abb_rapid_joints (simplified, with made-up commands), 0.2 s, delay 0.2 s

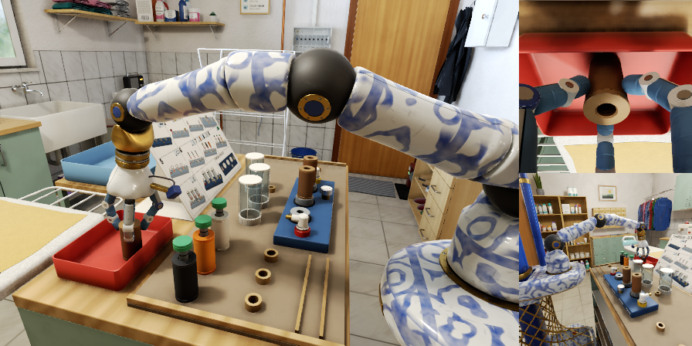R joints -17 64 -33 49 33 65 -71, 726 50 74, 16 1 -99, 47 88 9, 37, tips 0 -25 145, 22 13 145, -25 14 146. Torso joints 558. Base. Camera 325 496 422, 26 -89 -37, -96 -28 2
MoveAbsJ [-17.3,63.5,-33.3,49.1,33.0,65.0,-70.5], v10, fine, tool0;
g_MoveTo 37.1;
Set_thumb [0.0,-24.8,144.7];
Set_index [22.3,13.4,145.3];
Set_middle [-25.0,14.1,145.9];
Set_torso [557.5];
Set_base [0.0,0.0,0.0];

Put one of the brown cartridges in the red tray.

MoveAbsJ [-17.3,63.7,-33.2,49.2,33.0,64.9,-70.5], v10, fine, tool0;
g_MoveTo 45.5;
Set_thumb [0.0,-32.4,145.2];
Set_index [28.7,16.3,145.3];
Set_middle [-29.5,17.3,145.3];
Set_base [0.0,0.1,0.0];
